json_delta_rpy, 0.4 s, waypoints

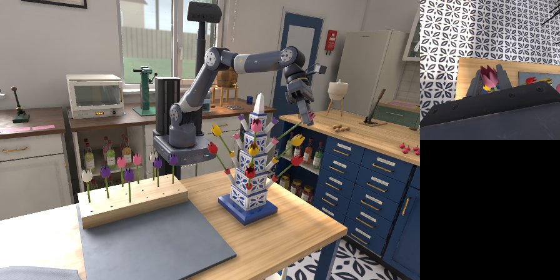R 736 125 364, 58 -12 -80, 28 -90 34, 29. Base. Camera 1230 -529 553, -81 49 -34, 50 86 5

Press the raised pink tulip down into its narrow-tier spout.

{"arm": {"position": {"x": -10.9, "y": -2.9, "z": 10.0}, "rotation": {"roll": 2.7, "pitch": -5.3, "yaw": 0.9}, "grip": 0.25}, "base": {"forward": -0.5, "left": -0.2, "turn_left": 0.0}}
